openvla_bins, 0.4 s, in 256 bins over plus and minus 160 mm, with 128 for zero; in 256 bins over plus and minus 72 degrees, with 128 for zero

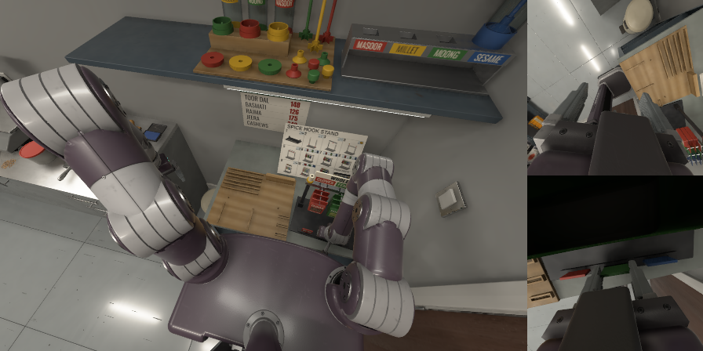R 289 280 910, 8 31 95, 95 26 -16, 49. L -336 31 677, -1 53 85, 81 -49 31, 94. Base. Camera 981, 0 -53 -85

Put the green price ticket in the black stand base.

129 130 133 128 128 129 109 128 128 128 128 128 128 255 128 128 128
